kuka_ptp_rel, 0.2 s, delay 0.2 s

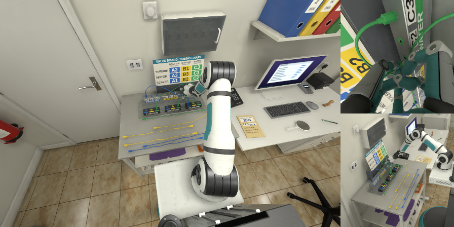R joints 15 53 94 127 24 111, 796 -116 968, 77 13 -63, -30 93 -19, 14, tips 0 -3 144, 26 -8 108, 16 22 108, -6 14 146, 20 7 93. Torso joints 795. Base. Camera 16 172 1732, 58 -12 -81, -20 -98 0

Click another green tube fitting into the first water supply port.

PTP_REL {A1 0.06, A2 0.48, A3 -0.20, A4 0.41, A5 0.20, A6 -0.50}
GRIP(14.1)
